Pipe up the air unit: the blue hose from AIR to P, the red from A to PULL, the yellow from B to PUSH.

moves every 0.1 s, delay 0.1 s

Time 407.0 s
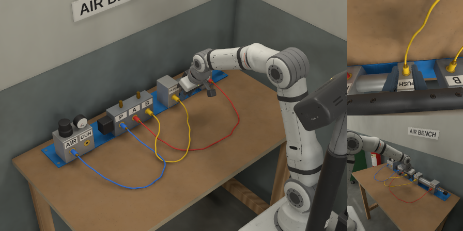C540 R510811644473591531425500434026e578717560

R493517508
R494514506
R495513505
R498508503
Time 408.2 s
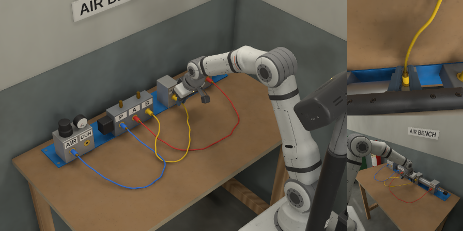C540 R506821649473591531425500434010e572721567

hold
hold
R497499504
R494499507501501501500
R491498511502501502500
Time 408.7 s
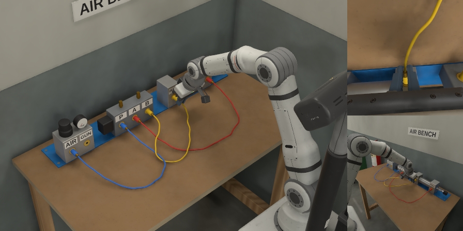C540 R506821649473591531425500434008e572721567

R488498514503500503500
hold
R488499514
hold
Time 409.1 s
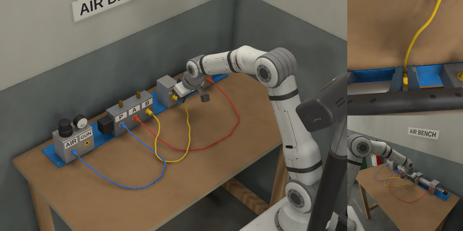C540 R506821649474592529425500434008e571722568

hold
R491499510
R495500506503501503500
R498500502502500502500
R501500499501500501500
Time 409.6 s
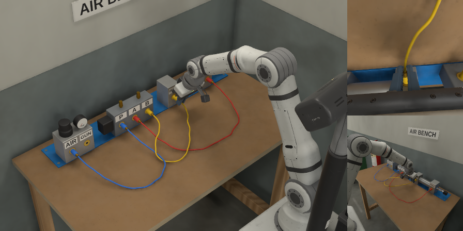C540 R506821649473591530425500434008e572722568

R501500498
hold
hold
R501500499
